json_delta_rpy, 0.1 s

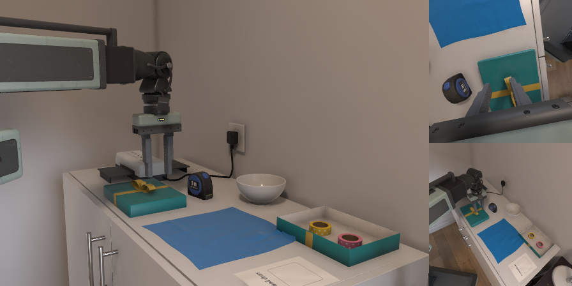R 277 543 87, 1 0 -100, -70 -71 -1, 41. Camera 638 -398 330, -22 96 -17, 97 23 0

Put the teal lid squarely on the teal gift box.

{"arm": {"position": {"x": -9.1, "y": 3.0, "z": -0.1}}}
